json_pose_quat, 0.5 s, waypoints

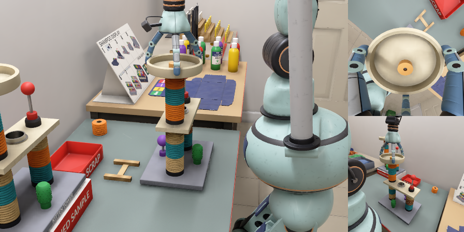R 278 109 384, 0 0 -100, 41 -91 0, 142, tips 0 -87 143, 73 41 145, -74 42 144. Base. Camera -96 1153 706, 31 -86 -40, -94 -34 0
{"arm": {"position": [0.278, 0.109, 0.384], "rotation": [0.002, -0.978, -0.209, 0.001], "gripper": 0.142, "thumb": [0.000, -0.087, 0.143], "index": [0.073, 0.041, 0.145], "middle": [-0.074, 0.042, 0.144]}, "base": [0.000, 0.000, 0.000]}

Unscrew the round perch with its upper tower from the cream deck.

{"arm": {"position": [0.277, 0.109, 0.384], "rotation": [0.001, -0.729, -0.685, 0.001], "gripper": 0.140, "thumb": [0.000, -0.071, 0.149], "index": [0.048, 0.027, 0.152], "middle": [-0.052, 0.030, 0.151]}}
